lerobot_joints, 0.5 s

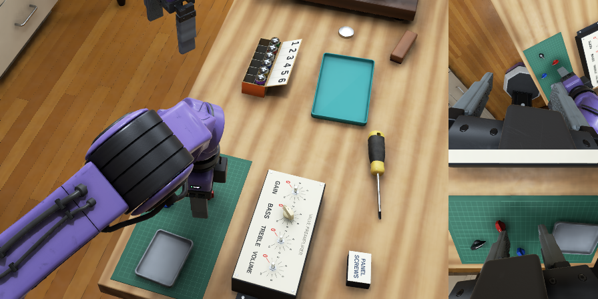R joints 117 5 32 88 -34 -51 105, 516 -79 61, 0 0 -100, -67 -75 0, 48. L joints 141 -5 17 70 17 -85 44, 583 106 305, 0 0 -100, 0 -100 0, 94. Torso joints 771. Camera 191 -632 1014, 35 51 -78, 82 -57 -1
{"right_j1.pos": 117.0, "right_j2.pos": 4.6, "right_j3.pos": 32.4, "right_j4.pos": 88.3, "right_j5.pos": -33.7, "right_j6.pos": -51.4, "right_j7.pos": 105.3, "right_grip.pos": 51, "left_j1.pos": 140.9, "left_j2.pos": -5.4, "left_j3.pos": 17.4, "left_j4.pos": 69.7, "left_j5.pos": 17.5, "left_j6.pos": -85.0, "left_j7.pos": 43.8, "left_grip.pos": 100, "t1.pos": 770.9}

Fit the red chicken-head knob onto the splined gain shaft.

{"right_j1.pos": 111.2, "right_j2.pos": 2.3, "right_j3.pos": 35.5, "right_j4.pos": 77.4, "right_j5.pos": -31.7, "right_j6.pos": -57.3, "right_j7.pos": 98.2, "right_grip.pos": 40, "left_j1.pos": 140.8, "left_j2.pos": -5.4, "left_j3.pos": 17.4, "left_j4.pos": 69.6, "left_j5.pos": 17.5, "left_j6.pos": -85.0, "left_j7.pos": 43.8, "left_grip.pos": 100, "t1.pos": 770.9}
